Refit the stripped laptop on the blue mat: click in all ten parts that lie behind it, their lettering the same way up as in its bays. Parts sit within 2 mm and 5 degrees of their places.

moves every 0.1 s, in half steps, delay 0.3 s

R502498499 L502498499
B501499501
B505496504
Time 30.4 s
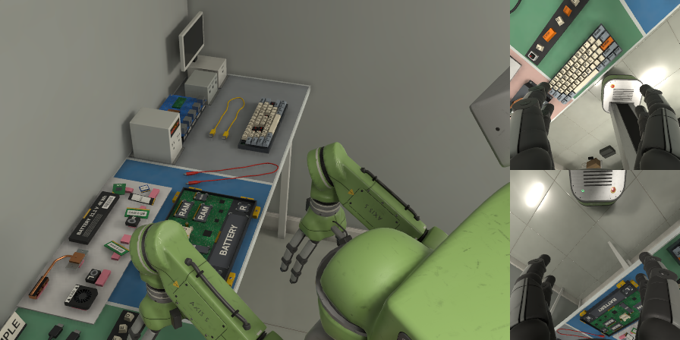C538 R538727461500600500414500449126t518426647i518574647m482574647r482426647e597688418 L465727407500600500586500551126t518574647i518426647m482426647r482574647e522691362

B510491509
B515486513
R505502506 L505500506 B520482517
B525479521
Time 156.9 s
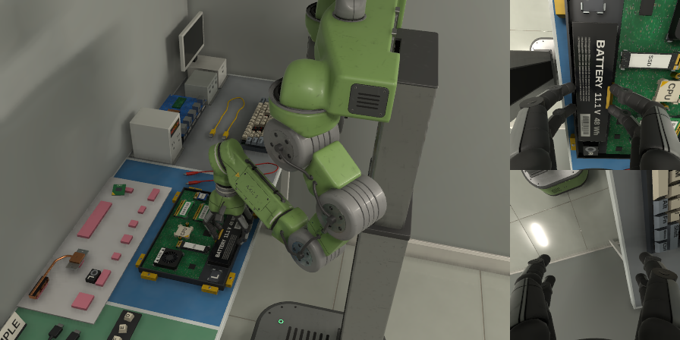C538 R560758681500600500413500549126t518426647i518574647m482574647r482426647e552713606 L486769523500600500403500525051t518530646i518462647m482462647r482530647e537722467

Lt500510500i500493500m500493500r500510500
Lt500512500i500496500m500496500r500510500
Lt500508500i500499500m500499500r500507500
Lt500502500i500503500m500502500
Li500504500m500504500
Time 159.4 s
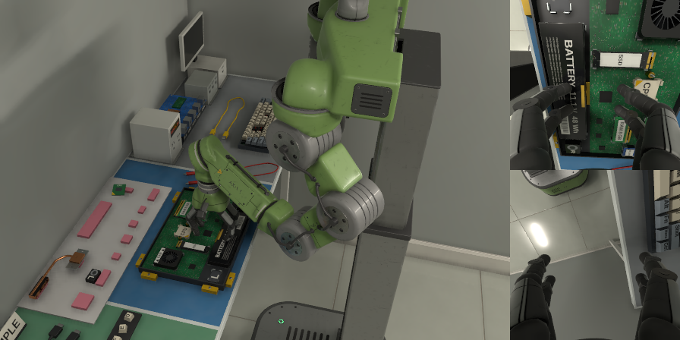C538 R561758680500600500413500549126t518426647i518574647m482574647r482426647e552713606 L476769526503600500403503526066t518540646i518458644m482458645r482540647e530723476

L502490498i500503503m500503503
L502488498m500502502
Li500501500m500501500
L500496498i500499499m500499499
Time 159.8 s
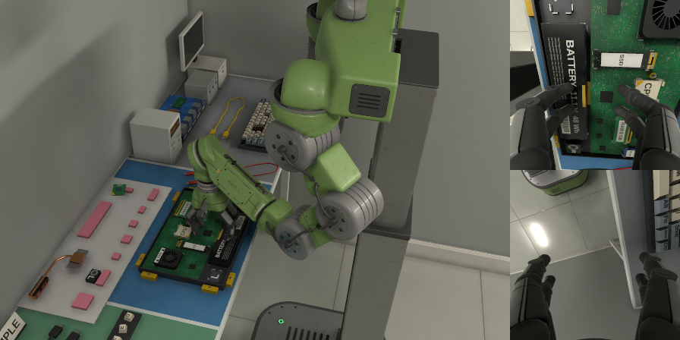C538 R560758681500600500413500549126t518426647i518574647m482574647r482426647e552713606 L476769526504600499403504525064t518540646i518460646m482460646r482540647e530722476

Li500498499
Li500498499
L500500498
L500496498t500503500i500497500m500497500r500502500
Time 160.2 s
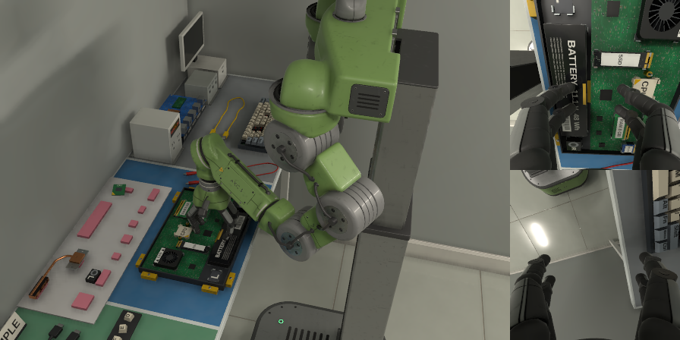C538 R560758681500600500413500549126t518426647i518574647m482574647r482426647e552713606 L477767526501600500403502525062t518540646i518462647m482462648r482540647e531722475

L500480498t500508500i500492500m500491500r500508500
L500464498t500512500i500488500m500488500r500512500
L502474498
hold
hold
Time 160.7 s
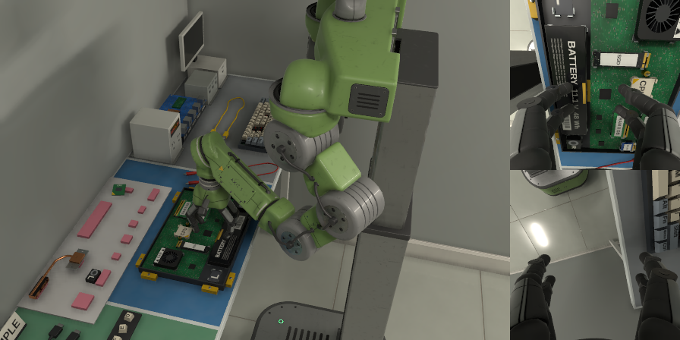C538 R560758681500600500413500549126t518426647i518574647m482574647r482426647e552713606 L476765526501600500403501525069t518543647i518458647m482458647r482542647e531721475

hold
Lm500499500
Lt500504501i500496500m500496500r500504500
Lt500511502i500489501m500489501r500511501
Lt500513501i500482500m500482500r500517500
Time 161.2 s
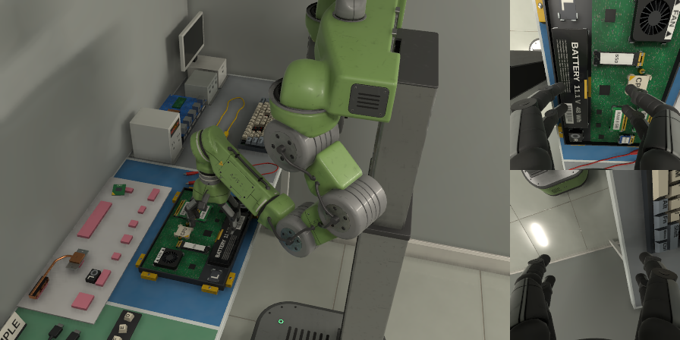C538 R560758681500600500413500549126t518426647i518574647m482574647r482426647e552713606 L477762526501600500403501525088t518552646i518448647m482449647r482552647e531719475

Lt500516499i500482499m500482499r500518499
Lt500512499i500488499m500488499r500512499
hold
hold
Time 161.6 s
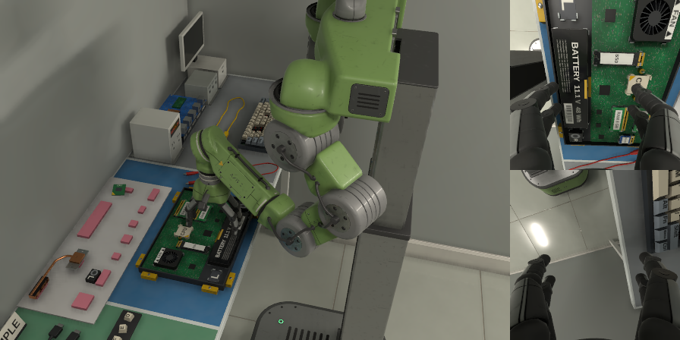C538 R560758681500600500413500549126t518426647i518574647m482574647r482426647e552713606 L477762526501600500403501525113t518564648i518435647m482435648r482565648e531719475

hold
L477500491504500500500t500496499i500503500m500503500r500497500
L451500486506500501500t500491500i500509500m500508500r500491500
L434502482506500499500t500489500i500512500m500511500r500488500
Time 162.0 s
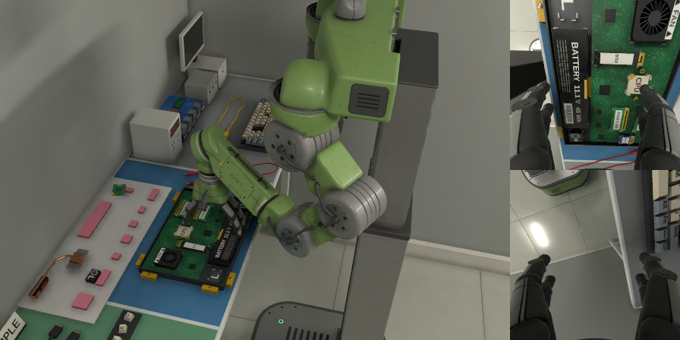C538 R560758681500600500413500549126t518426647i518574647m482574647r482426647e552713606 L477762526501600500403501525126t518574647i518426646m482426647r482574647e531719475

L422504477506500499500t500490500i500512500m500511500r500489500
L414504474508500499500t500492500i500511500m500511500r500489500
L409502472510502499500t500494500i500512500m500511500r500489500
L407502467510502499500t500495500i500512500m500511500r500489500
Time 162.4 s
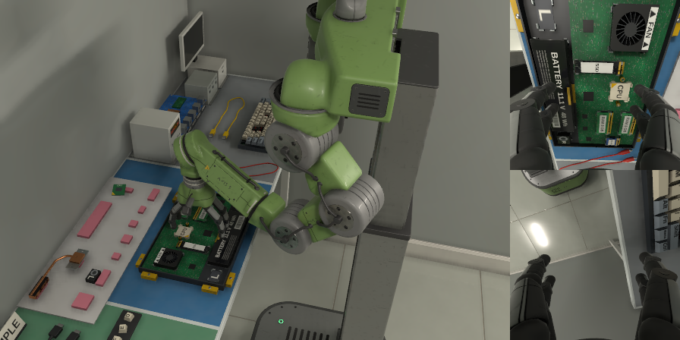C538 R560758681500600500413500549126t518426647i518574647m482574647r482426647e552713606 L465763523502600504403501525112t518564647i518436647m482435647r482564647e527721479

L410502460510500501500t500495500i500512500m500511500r500489500
L417504448510500501500t500493499i500512494m500511497r500489496
L422504441512500499500t500492499i500512490m500511493r500489492
L425504435514500498500t500491500i500512485m500512488r500488487
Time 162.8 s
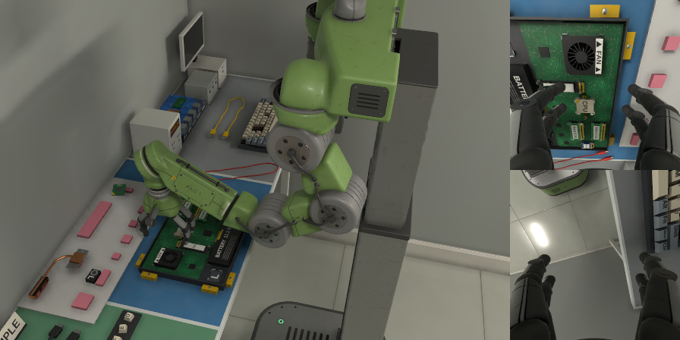C538 R560758681500600500413500549126t518426647i518574647m482574647r482426647e552713606 L445763517504599511403501526090t518556647i518450647m482448647r482551647e514721485

L427504435514502500500t500491496i500511488m500512486r500488487
L422504445512502499500t500491493i500511493m500511490r500489491
L417504452510500499500t500491490i500509498m500510495r500490496
L424504461510500499500t500489488i500504500m500502499r500498499
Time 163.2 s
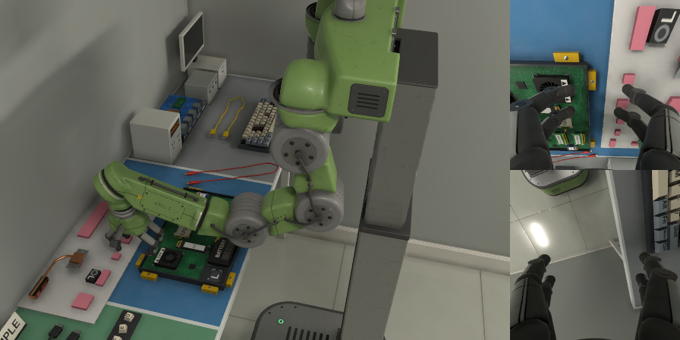C538 R560758681500600500413500549126t518426647i518574647m482574647r482426647e552713606 L428765505507598521404501526064t518546647i518466635m482464638r482536637e500721484

L433504466508500501500t500489491i500503500m500505500r500496500
L449506474506500501500t500491494
L464508482t500494498
L483506490502500502500t500505503i500502499m500502499r500498499
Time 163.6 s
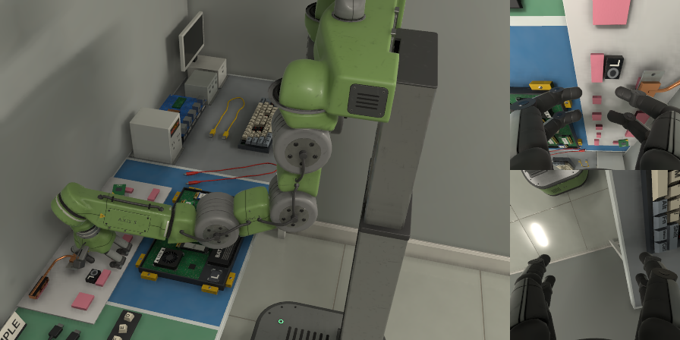C538 R560758681500600500413500549126t518426647i518574647m482574647r482426647e552713606 L411766495509595529404501528041t518533634i518475631m482473631r482526631e483717479

L496502496t500497500i500501500r500499500
hold
Re500498500 Li500499500e500510502
Lm500499500
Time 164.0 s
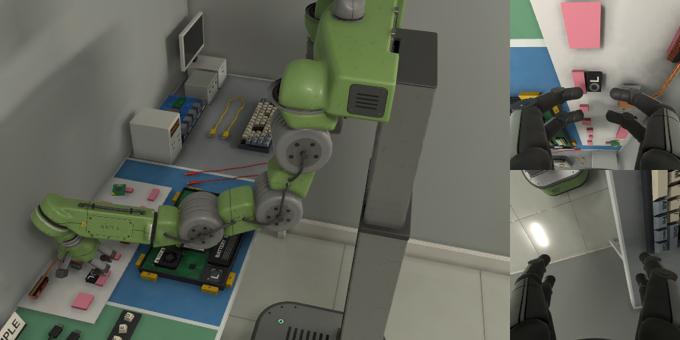C538 R560758681500600500413500549126t518426647i518574647m482574647r482426647e552713606 L404767492509594532404500528036t518529632i518477630m482477631r482524631e475715477

hold
L500498500
hold
L502504500
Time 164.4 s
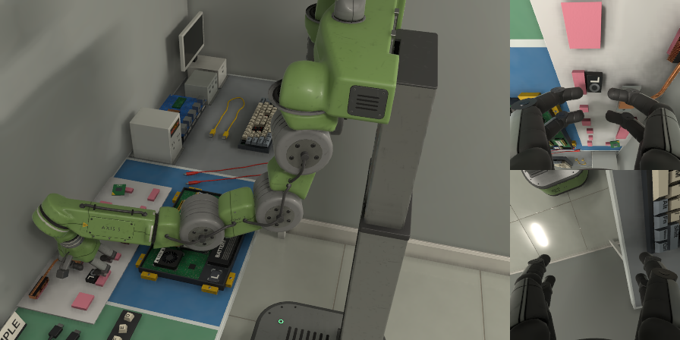C538 R560758681500600500413500549126t518426647i518574647m482574647r482426647e552713606 L404767492509594532404500528031t518524631i518476630m482477630r482523631e475716477

L504512500
L504520502
L504522500
L502518498
L502516498
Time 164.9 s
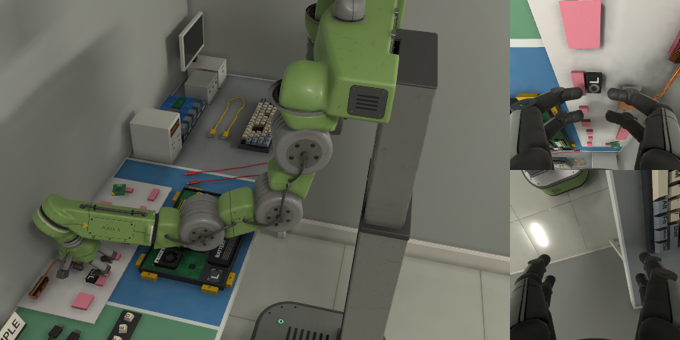C538 R560758681500600500413500549126t518426647i518574647m482574647r482426647e552713606 L404769492509594532404500528031t518523631i518476630m482476630r482523631e475717477

L502512498
hold
hold
L502502500500500498500t500498500i500502501m500502500r500497500
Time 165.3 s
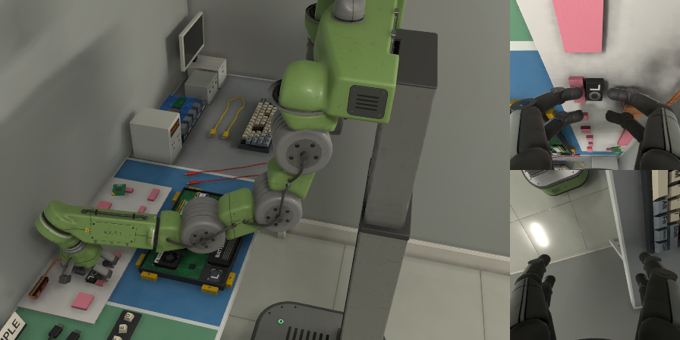C538 R560758681500600500413500549126t518426647i518574647m482574647r482426647e552713606 L404773492509594532404500528031t518523631i518476630m482476630r482523631e476719477

Lt500495500i500504501m500505500r500495500
L504502500500500498500i500504501r500495500
Li500504501m500505501r500495500
Lt500498500i500504501m500505500r500495500
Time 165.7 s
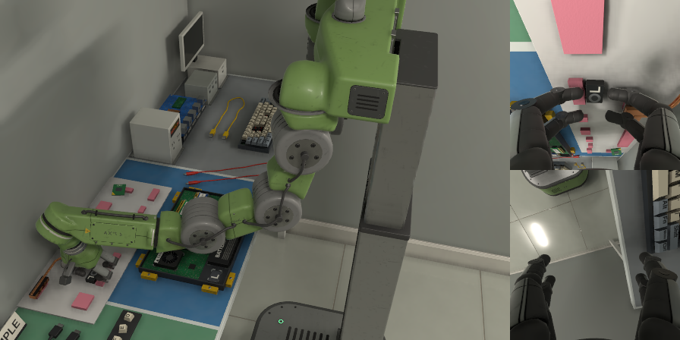C538 R560758681500600500413500549126t518426647i518574647m482574647r482426647e552713606 L404774492509594531404500527029t518523631i518477630m482477630r482522631e475719477

L502502498500500500500t500498500i500504501m500505500r500495500
Lt500497500i500504501m500505500r500495500
Lt500502500i500499501m500505500r500495500
Li500499500m500505500r500495500
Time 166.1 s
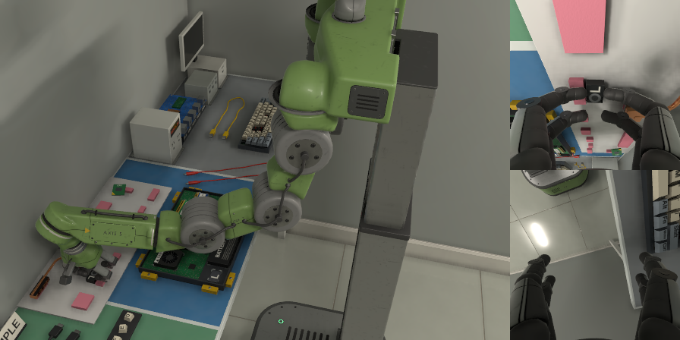C538 R560758681500600500413500549126t518426647i518574647m482574647r482426647e552713606 L405774492510595531404501527020t518518631i518482630m482483631r482516631e475719477

Lm500505500r500495500
Lm500505500r500495500
Lm500505500r500495500
Lm500505500r500495500
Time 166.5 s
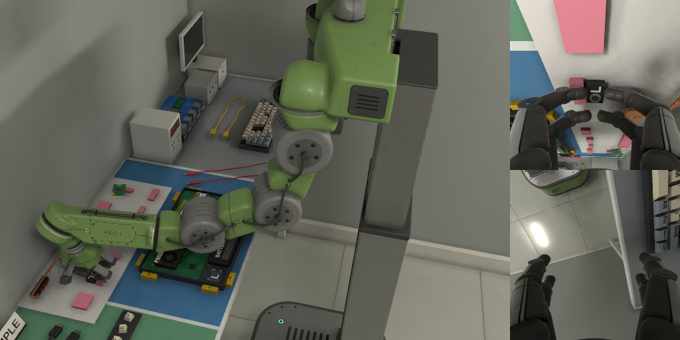C538 R560758681500600500413500549126t518426647i518574647m482574647r482426647e552713606 L405774492510595531404501527021t518520631i518482630m482489631r482511631e475719477

Lt500496499i500502500m500502498r500498498
Lt500494498i500505498m500504496r500496496
hold
Lt500495498i500506498m500505497r500495497
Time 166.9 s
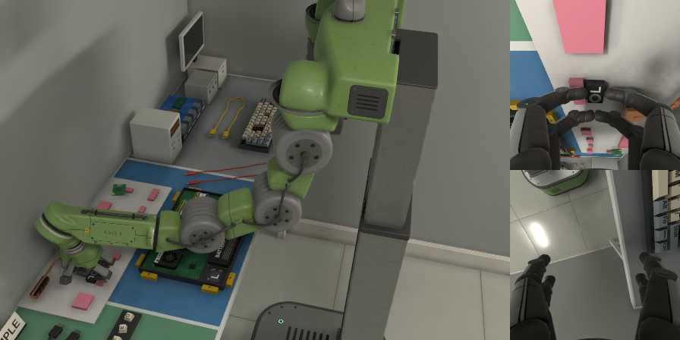C538 R560758681500600500413500549126t518426647i518574647m482574647r482426647e552713606 L405774492510595531404501527022t518520631i518482630m482493631r482506632e475719477

L502498500
L502484500m500504499
L506470499500494500500
L520458500500478500500m500505498r500495498
L536456504500462500500t500497499i500504499m500503499r500497499
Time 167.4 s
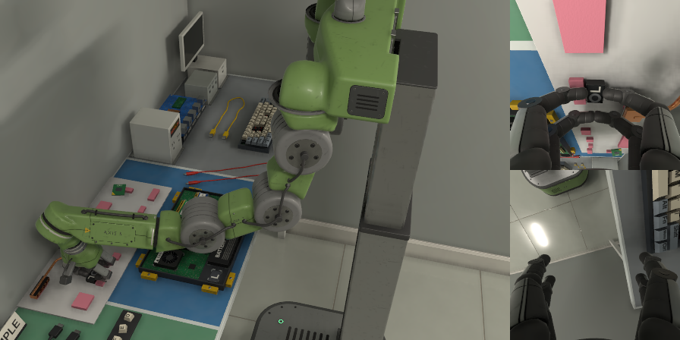C538 R560758681500600500413500549126t518426647i518574647m482574647r482426647e552713606 L405773493510595531404501527018t518517630i518483630m482494629r482506630e475719477

L547472507500448500500i500505498
L549488510500438500500t500496499i500506498m500504498r500495498
L537496508500434500500t500496498i500507497m500505497r500494497
L524500505500436498500t500495497m500506496r500494496
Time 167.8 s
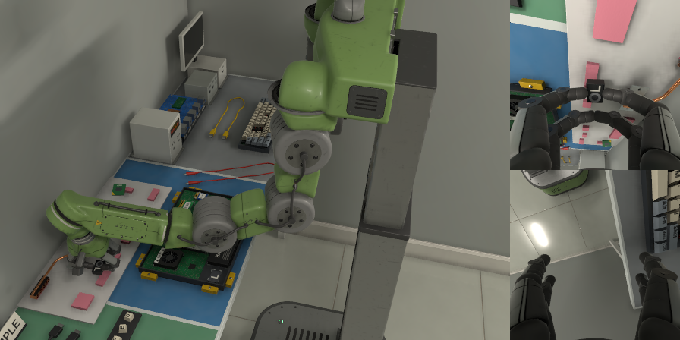C538 R560758681500600500413500549126t518426647i518574647m482574647r482426647e552713606 L409765493503595532400501507018t518517631i518483630m482494630r482506630e482718478

L510502503500436498500i500508496m500507496r500493496
L500502504500436500500t500494497i500509496
L493500507500436500500r500493496
L493498509500436500500
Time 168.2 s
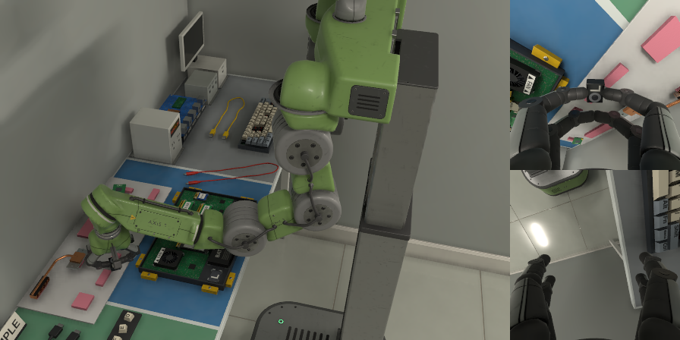C538 R560758681500600500413500549126t518426647i518574647m482574647r482426647e552713606 L416765495488595529409501458018t518517631i518483630m482494630r482505630e498723479

L495498511500436502500
L498500514500436502500
L512500515500436500500
L528498517500434500500
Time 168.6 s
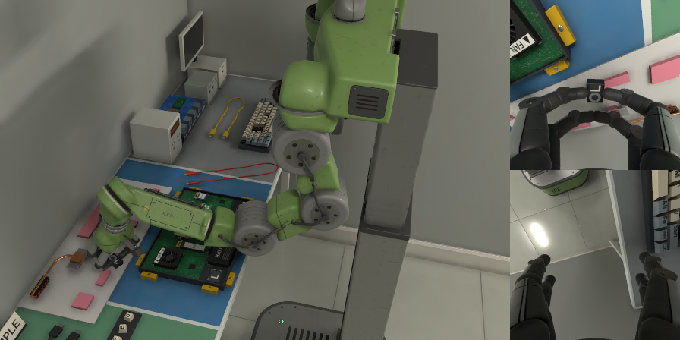C538 R560758681500600500413500549126t518426647i518574647m482574647r482426647e552713606 L414765497475595519440500420018t518517631i518483630m482494630r482505630e504724481

L549498516500434500500
L565498513500436500500
L579498509500436500500
L586500502500434500500
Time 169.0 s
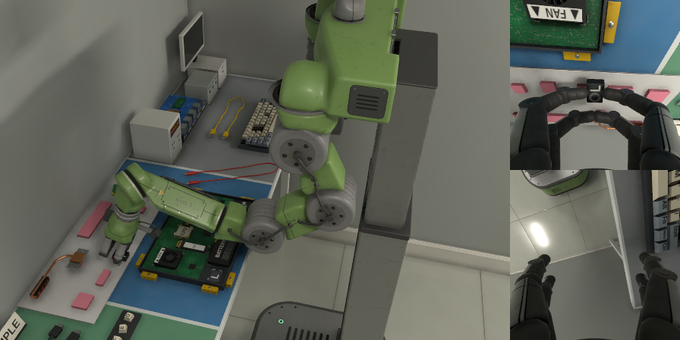C538 R560758681500600500413500549126t518426647i518574647m482574647r482426647e552713606 L418765500469595504486500401018t518517631i518483630m482494630r482505630e510724483

L593500494500434500500
L598500489500436498500
L601500481500436498500
L601500475500434498500
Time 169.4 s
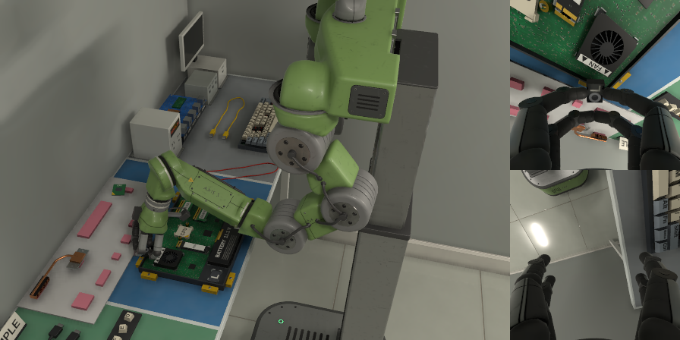C538 R560758681500600500413500549126t518426647i518574647m482574647r482426647e552713606 L436764501470595488535500406018t518517631i518483630m482494630r482505630e523723481

L600500467500434498500
L595502460500436498500
L585504461500442498500
L572510466500452496500
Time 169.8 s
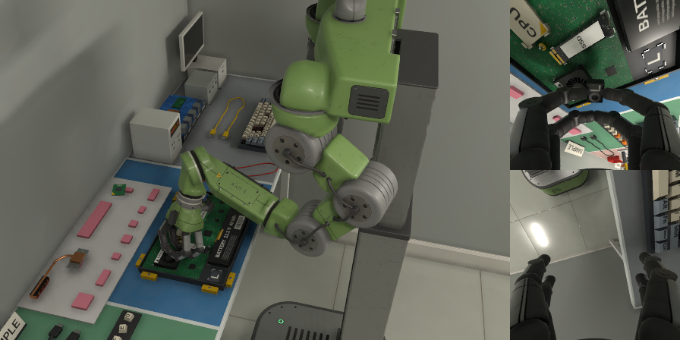C538 R560758681500600500413500549126t518426647i518574647m482574647r482426647e552713606 L458764497478594476575500434018t518517631i518483630m482494630r482505630e536717474

L551522474498466496500
L532528482498478498500
L515520492500490498500t500495498i500508496m500506497r500494497
L504508496500496498500t500497498i500506497m500504498r500496498
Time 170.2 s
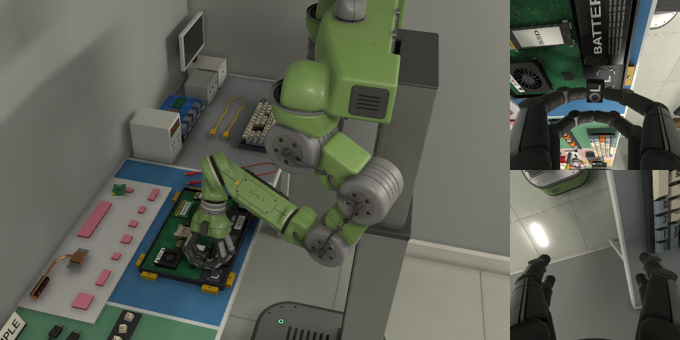C538 R560758681500600500413500549126t518426647i518574647m482574647r482426647e552713606 L475765489489595469595500468018t518517631i518483631m482494630r482505630e545718468

Li500505498m500503499r500497499
Lr500497498
L500502498502500498500
L500508498506500497500t500497499
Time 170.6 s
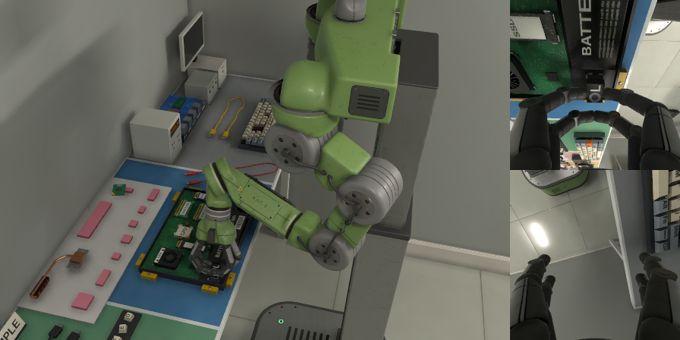C538 R560758681500600500413500549126t518426647i518574647m482574647r482426647e552713606 L478769488492594468597499475018t518517631i518483630m482494630r482505630e547719466

L500512498513498495500
L500514498
L500512498504500498500
hold
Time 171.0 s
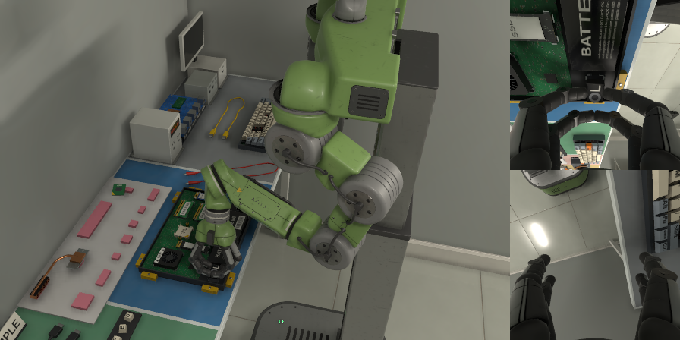C538 R560758681500600500413500549126t518426647i518574647m482574647r482426647e552713606 L479770488494596471597498475018t518517631i518483631m482493630r482506630e548719467

L500502498
hold
hold
Lt500499499i500502499m500502499r500498499
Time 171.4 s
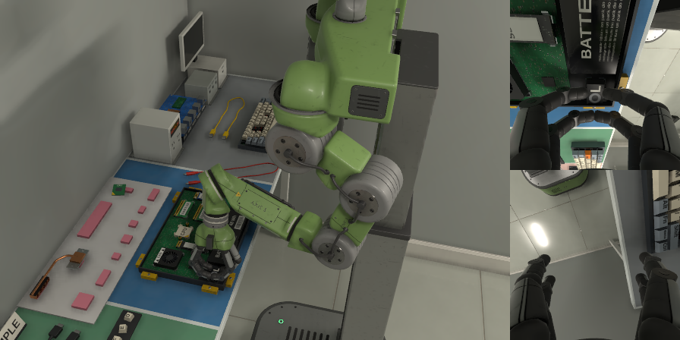C538 R560758681500600500413500549126t518426647i518574647m482574647r482426647e552713606 L479772488496597475597498476018t518517631i518483631m482493630r482506630e549720468

Lt500500501i500501500m500501500r500499500
Lt500501500i500499500m500499500r500501500
Lt500502500i500498500m500498500r500502500
Lt500503500i500497500m500497500r500503500
Lt500504500i500496500m500497500r500503500
Lt500507500i500492500m500487500r500513500
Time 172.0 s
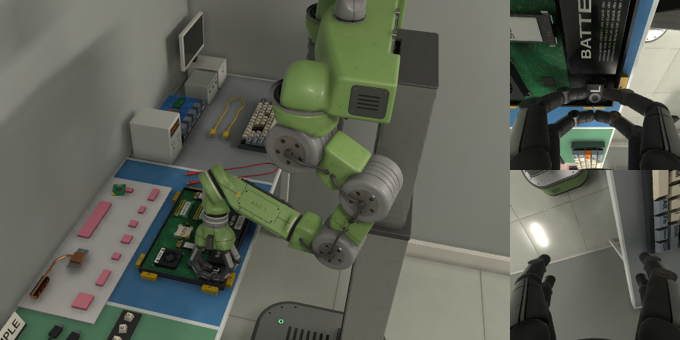C538 R560758681500600500413500549126t518426647i518574647m482574647r482426647e552713606 L479772488496597474597498476018t518517631i518483631m482493631r482507631e549720468

Lt500505499m500487500r500514500
Lt500502499i500496500m500489500
Li500501500
hold
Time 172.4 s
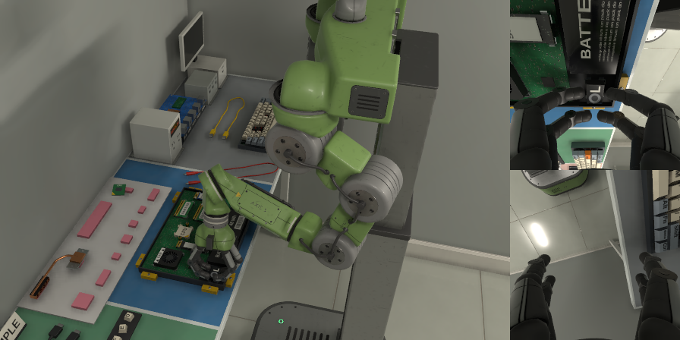C538 R560758681500600500413500549126t518426647i518574647m482574647r482426647e552713606 L479772488496597474597498476030t518523631i518477631m482485631r482514631e549720468

Lt500499500
hold
hold
L500498498e498506500
L500494498e498508502
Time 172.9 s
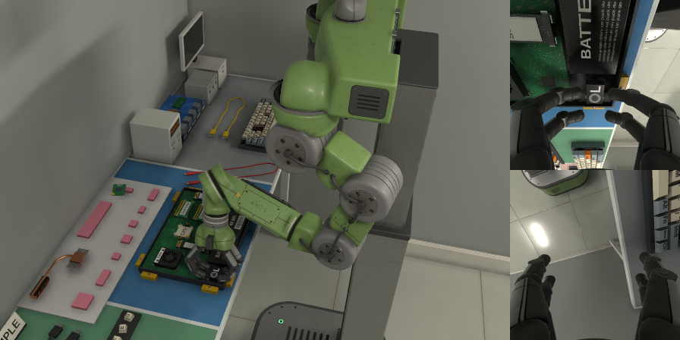C538 R560758681500600500413500549126t518426647i518574647m482574647r482426647e552713606 L479772488496597474597498476031t518523630i518476631m482477631r482523631e549720468

Re500500500 L498492498e496508502
L492492499498500502500
L484494498496500504500
L476496497494500503500
L476500495492500503500
